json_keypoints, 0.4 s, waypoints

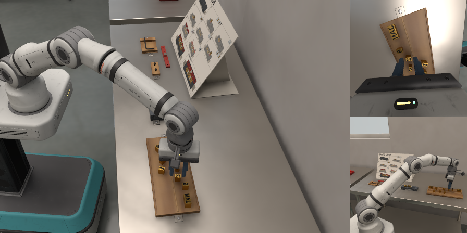R 654 -368 63, 0 0 -100, -100 0 0, 26. Base. Camera 663 -1051 955, -3 72 -70, 100 6 3
{"arm": {"points": [654.4, -368.3, 182.9, 676.8, -367.9, 62.7, 630.9, -367.9, 63.0]}, "base": [0.0, 0.0, 0.000]}

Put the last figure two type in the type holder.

{"arm": {"points": [654.7, -367.2, 156.7, 677.1, -367.0, 36.6, 631.2, -366.7, 36.8]}, "base": [0.1, 0.0, 0.000]}
